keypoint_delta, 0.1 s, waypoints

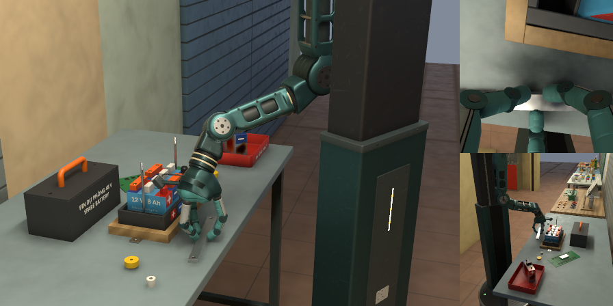R -68 652 1239, 0 100 0, 62 0 79, 21, tips 0 -16 150, 15 9 150, -20 12 152. Base. Camera 1450, 0 35 94, 100 0 0

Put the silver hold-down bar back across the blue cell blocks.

R500493499508499512490499489t500502499i494497497m512493495 B500500500
